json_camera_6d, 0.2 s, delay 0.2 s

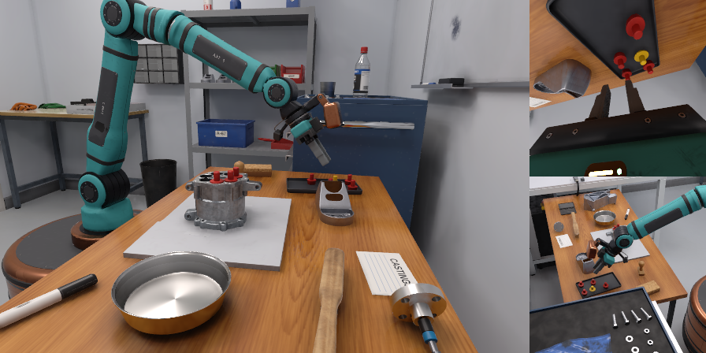R 169 -48 905, 55 83 3, 33 -25 91, 27. Camera 287, 1 -96 -27
{"arm": {"position": [0.169, -0.048, 0.905], "rotation": [-0.766, 0.496, 0.409, 0.328, -0.245, 0.912], "gripper": 0.027}}

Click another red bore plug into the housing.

{"arm": {"position": [0.177, -0.031, 0.920], "rotation": [-0.769, 0.498, 0.401, 0.315, -0.250, 0.915], "gripper": 0.027}}
